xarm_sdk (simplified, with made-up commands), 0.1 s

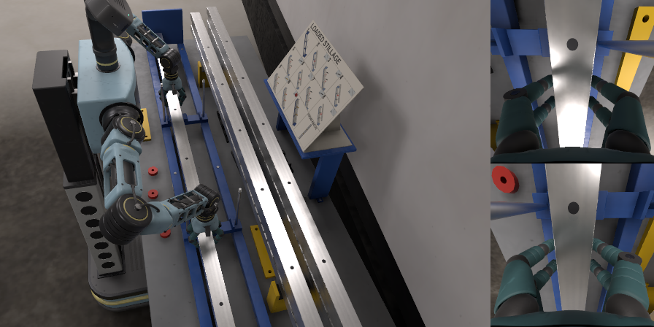R 276 -365 105, 0 0 -100, 100 1 0, 43, tips 19 -28 130, 19 31 131, -19 31 131, -19 -28 131. L 270 365 105, 0 0 -100, -100 -1 0, 43, tips 19 29 130, 19 -30 131, -19 -30 131, -19 29 131. Base. Camera 136 -1065 1265, 23 64 -74, 96 -25 8
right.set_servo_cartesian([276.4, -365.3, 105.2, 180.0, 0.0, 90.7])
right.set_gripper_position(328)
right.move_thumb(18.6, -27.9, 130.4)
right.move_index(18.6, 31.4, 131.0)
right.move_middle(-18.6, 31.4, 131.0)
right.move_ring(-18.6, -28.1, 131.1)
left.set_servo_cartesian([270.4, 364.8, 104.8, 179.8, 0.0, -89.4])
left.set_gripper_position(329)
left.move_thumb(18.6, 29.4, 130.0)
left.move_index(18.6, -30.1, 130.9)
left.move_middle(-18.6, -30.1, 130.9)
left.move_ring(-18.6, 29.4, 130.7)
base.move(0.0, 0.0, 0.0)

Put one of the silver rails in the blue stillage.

right.set_servo_cartesian([275.7, -364.3, 100.7, 179.9, 0.0, 90.7])
right.set_gripper_position(217)
right.move_thumb(18.6, -3.0, 121.0)
right.move_index(18.6, -7.8, 114.5)
right.move_middle(-18.6, -7.8, 114.5)
right.move_ring(-18.6, 8.9, 113.6)
left.set_servo_cartesian([269.2, 365.0, 99.3, 179.9, -0.1, -89.3])
left.set_gripper_position(219)
left.move_thumb(18.6, 3.9, 121.5)
left.move_index(18.6, 8.9, 114.2)
left.move_middle(-18.6, 8.9, 114.2)
left.move_ring(-18.6, -8.1, 114.2)
base.move(0.1, 0.1, 0.0)
